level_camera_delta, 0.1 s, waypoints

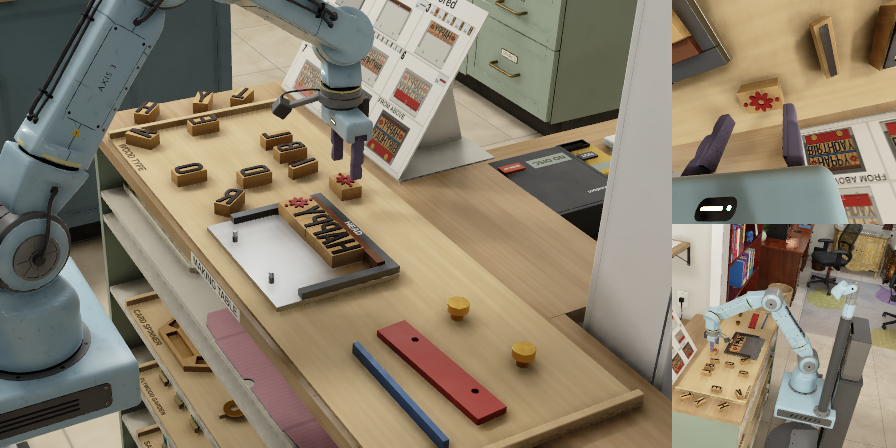R 25 799 1577, 0 100 0, -40 0 91, 60. Camera 860, 1 51 86, 100 -3 0

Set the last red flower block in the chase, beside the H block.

R500521499500499500500
